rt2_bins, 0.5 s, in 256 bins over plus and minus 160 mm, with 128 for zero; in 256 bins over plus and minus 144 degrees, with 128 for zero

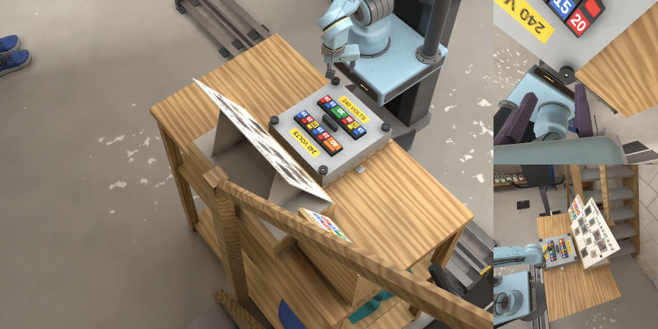R 368 154 134, 1 1 -100, 84 -54 0, 56. Base. Camera 1253 1090 1613, -27 -47 -84, -81 59 -6

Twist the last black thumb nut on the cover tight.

0 126 129 183 128 128 128 0 128 128 128
